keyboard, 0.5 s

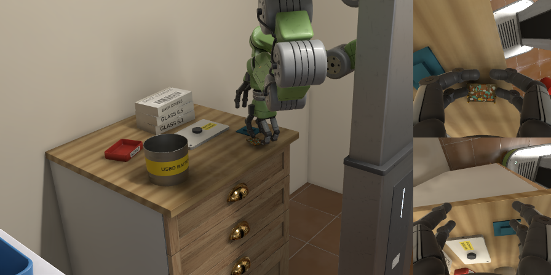R 128 689 1748, -16 98 -13, 65 0 -76, 103, tips 18 -60 147, 18 59 147, -18 59 147, -18 -59 147. L 144 723 1542, 0 100 0, 44 0 -90, 13, tips 19 18 128, 18 -11 125, -18 -31 131, -18 31 131. Base. Camera 1628, -2 41 91, 100 6 0

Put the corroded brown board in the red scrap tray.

L> a16 r55 w3 i2 q5 j1 x6 thumb 0 -3 -1 index 0 3 -1 middle 0 4 -3 ring 0 -4 -4
